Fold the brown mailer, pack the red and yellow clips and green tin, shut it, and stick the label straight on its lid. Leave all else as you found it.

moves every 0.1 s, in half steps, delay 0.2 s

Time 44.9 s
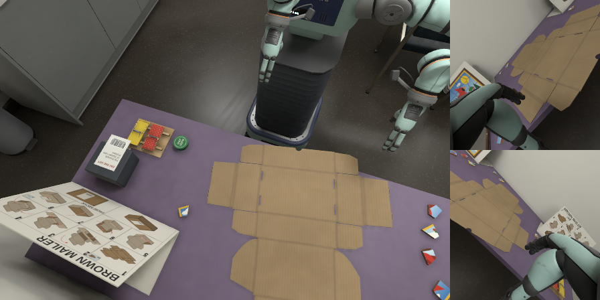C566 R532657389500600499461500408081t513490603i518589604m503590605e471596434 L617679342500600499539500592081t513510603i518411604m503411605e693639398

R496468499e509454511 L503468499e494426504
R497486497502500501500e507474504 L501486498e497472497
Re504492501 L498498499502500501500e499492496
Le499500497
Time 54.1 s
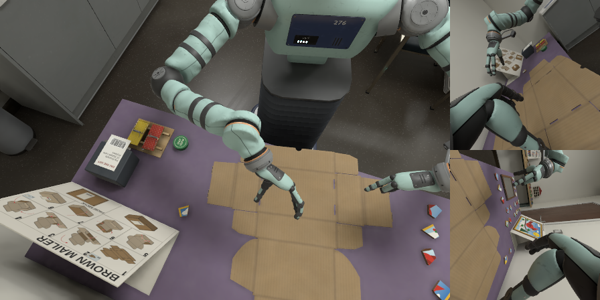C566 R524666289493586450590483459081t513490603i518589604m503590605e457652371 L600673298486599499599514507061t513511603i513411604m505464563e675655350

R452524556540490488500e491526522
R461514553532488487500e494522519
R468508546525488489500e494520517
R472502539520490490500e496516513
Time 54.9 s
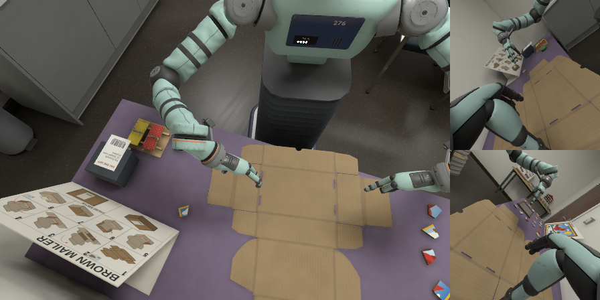C566 R507674309511599493592487464081t513490603i518589604m503590605e453660380 L600673298486599499599514507061t513511603i513411604m505464563e675655350

Re502500494
hold
R499496502
hold
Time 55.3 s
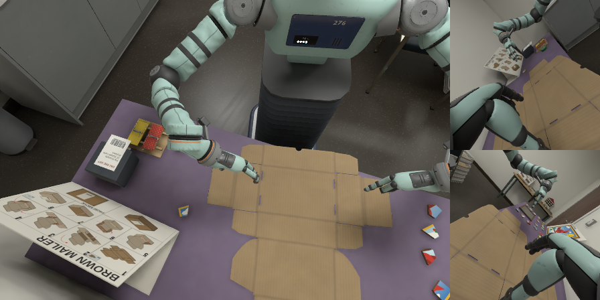C566 R506674311513599495593486466081t513490603i518589604m503590605e453661381 L600673298486599499599514507061t513511603i513411604m505464563e675655350

hold
hold
R501494504
hold
hold
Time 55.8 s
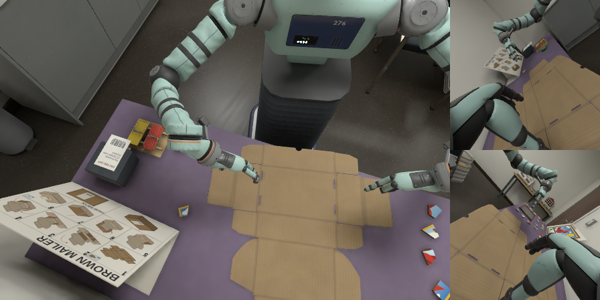C566 R506674311513599495593486466081t513490603i518589604m503590605e452661381 L600673298486599499599514507061t513511603i513411604m505464563e675655350

hold
Rm500498500
Ri498500500m500484499
Ri497500500m500463488
Ri496500500m501453468
Ri497500500m502463463
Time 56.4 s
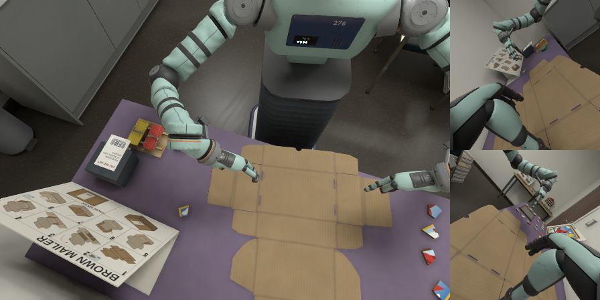C566 R506674311513599495593486466081t513490603i517589604m503581605e452660381 L600673298486599499599514507061t513511603i513411604m505464563e675655350

Ri498500500m502482471
Rm501495487
Rm500498494
Ri500499500m500500496 Li500501500
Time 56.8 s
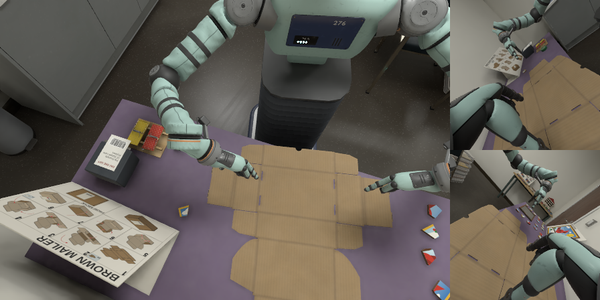C566 R506674311513599495593486466061t513489603i513589604m505537567e452660381 L600673298486599499599514507061t513511603i513411604m505464563e675655350

R498508493t500506501i500494501 L498508493t500494501i500506501
R497524478500502500500t500509500i499490498 L494524479500498500500t500491499i499510497
R497534470500504500500t500511495i500486490 L494532468t500489495i500514490
R496534467t500513489i500486487 L494534466498496499500t500487489i500513487
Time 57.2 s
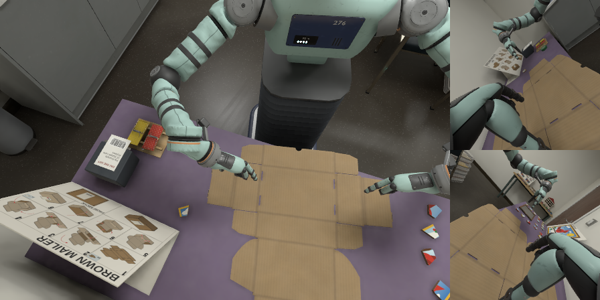C566 R506677309513599495593486465053t513494604i513583605m505537563e454662380 L599676296486599499599514508053t513506604i513417605m505464563e673656349

R496534467499504502500t500512487i500490489 L494534468498496499500t500488488i500511490
R497534470t500511491i500491495 L493534470498496499500t500488491i500509495
R496534469500504500500t500509495i500497498 L495534471498496499500t500492495i500503498
R496534469t500503498i501496500 L494534468500496500500t500497498i501504499
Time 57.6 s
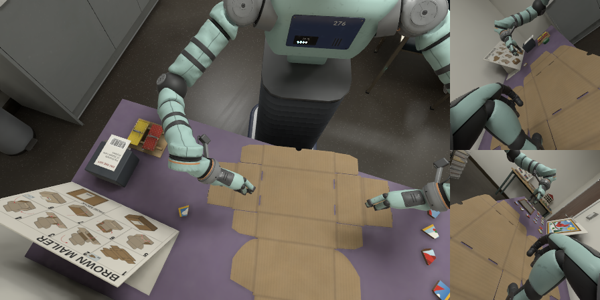C566 R505684302513599495592486463032t513508594i513568592m505537563e457664377 L598683289486599499599514510032t513492594i513432592m505464563e669659347

R496534467497504501500t500504499i500498500 L494534468t500497499i500502500
R496534467497504501500i500496499m500500499 L494534468498496499500t500497499i500504499m500500499
R496532469497504501500t500501500i500499500m500499500 L494532468t500498500i500501500
R496532467497504501500t500501499i500497499m500500499 L494532468498496499500t500498500i500503500
